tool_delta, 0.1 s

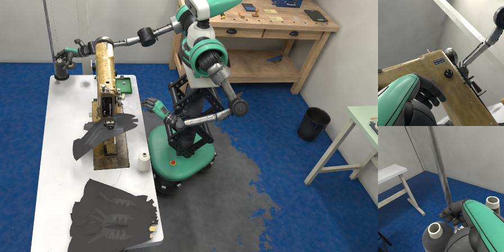R -565 1170 1546, -55 64 -53, -70 -1 71, 82, tips 15 -2 125, 21 95 126, 4 95 125, -12 96 122, -28 96 106. L -34 1200 1310, -78 46 43, 40 89 -23, 35, tips 15 -22 124, 21 -72 125, 4 -72 125, -12 -73 122, -28 -75 109. Base. Camera 1367, 12 71 70, 99 -16 0

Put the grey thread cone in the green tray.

R493499508500500500499t500500500i500500500m500500500r500500500l500500500 L500500500t500500500i500500500m500500500l500500500 B500500500
